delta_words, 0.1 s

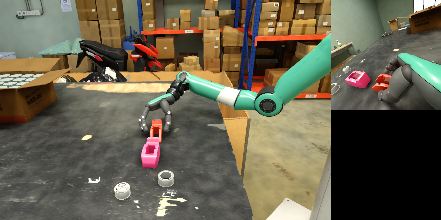R -57 474 862, -2 66 -75, -100 0 3, 62, tips 22 17 153, 30 99 155, 6 99 155. Camera 508, -2 42 91, 100 4 0

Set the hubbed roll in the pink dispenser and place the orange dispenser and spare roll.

R left 1 up 20 away 2 close 1t500500500i500500500m500500500
